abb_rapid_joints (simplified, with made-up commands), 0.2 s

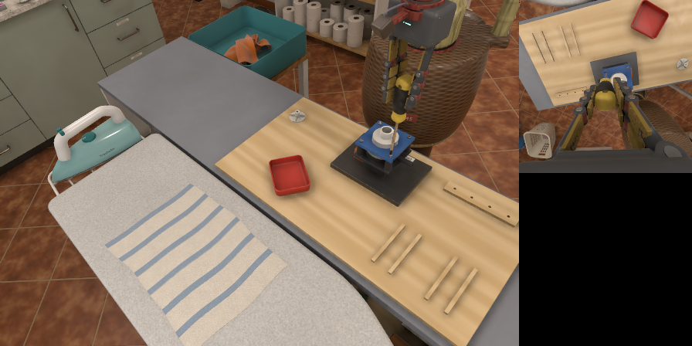R joints 1 4 22 88 0 66 -150, 581 -5 292, -1 0 -100, -51 -86 0, 31. Torso joints 247. Camera 1192 33 747, -56 -35 -75, -41 90 -12
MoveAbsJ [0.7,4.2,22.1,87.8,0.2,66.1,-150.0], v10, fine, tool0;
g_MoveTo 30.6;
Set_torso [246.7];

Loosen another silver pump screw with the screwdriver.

MoveAbsJ [0.6,4.1,21.8,87.5,0.2,66.9,-146.5], v40, fine, tool0;
g_MoveTo 21.7;
